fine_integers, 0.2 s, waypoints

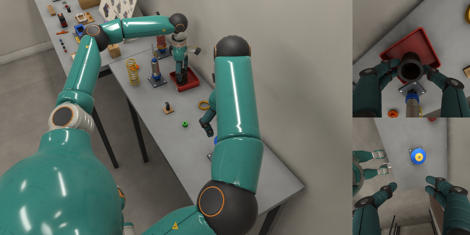R 484 11 246, -1 0 -100, 100 -4 -1, 60, tips 0 -39 145, 12 38 146, -12 38 147. L 535 493 50, 0 0 -100, -53 -85 -1, 45, tips 0 31 145, 12 -31 147, -12 -30 147. Base. Camera 240 -401 826, 18 64 -75, 94 -34 -7
48388,1079,24637,-22617,-21779,114,5959,0,-3892,14549,1152,3799,14647,-1151,3755,14664,53462,49300,5015,-30164,8589,-12,4487,0,3144,14539,1151,-3112,14707,-1151,-2995,14699,0,0,0

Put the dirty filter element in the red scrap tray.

48406,1092,24642,-22618,-21780,116,6021,0,-3911,14549,1152,3840,14672,-1151,3809,14706,53435,49362,4999,-30172,8586,10,5325,0,3691,14540,1151,-3615,14709,-1151,-3548,14701,-15,-5,0
